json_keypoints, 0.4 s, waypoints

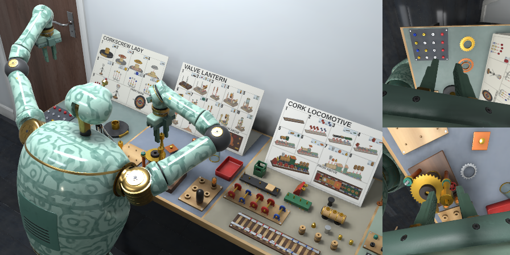R 448 -95 173, 0 0 -100, 99 -17 0, 36. L 516 579 284, -1 0 -100, 97 -26 -1, 28. Base. Camera -682 -953 1299, 67 43 -60, 55 -84 2
{"right": {"points": [448.4, -95.4, 293.5, 420.8, -90.8, 173.5, 475.8, -100.1, 173.4]}, "left": {"points": [517.0, 578.4, 404.2, 538.8, 572.7, 283.9, 492.7, 585.1, 284.4]}, "base": [0.0, 0.0, 0.000]}

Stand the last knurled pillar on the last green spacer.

{"right": {"points": [445.7, -91.3, 328.5, 418.0, -86.6, 208.5, 473.1, -95.9, 208.4]}, "left": {"points": [517.2, 578.3, 404.5, 539.0, 572.6, 284.2, 492.9, 585.0, 284.8]}, "base": [0.1, 0.6, 0.000]}
